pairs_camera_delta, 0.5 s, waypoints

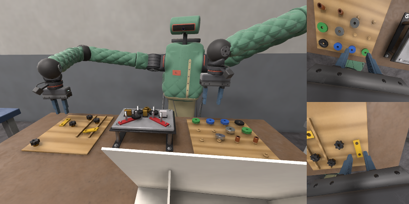R -448 46 715, 1 92 38, -100 2 0, 32. L 254 -2 635, 0 94 34, -100 -3 9, 49. Camera 376, -1 -92 -38

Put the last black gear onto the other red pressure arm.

R: position x=+0 y=+0 z=+0 | L: position x=+147 y=+37 z=+36 rotation rx=+2.6 ry=+0.2 rz=-0.6
